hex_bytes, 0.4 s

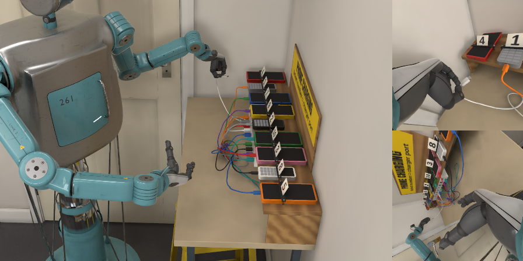R -45 871 1152, 7 -21 98, 58 80 13, 96, tips 15 -12 123, 21 106 124, 4 106 125. L 110 925 1768, 25 96 -16, -53 0 -85, 0, tips 16 -39 106, 19 -52 108, 6 -45 64. Base. Camera 1072, 0 56 83, 100 0 0

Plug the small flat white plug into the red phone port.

8008008008008008000008008008008008008008008008008E86558CF97582D32DFF1800800800800800800800800800800800800
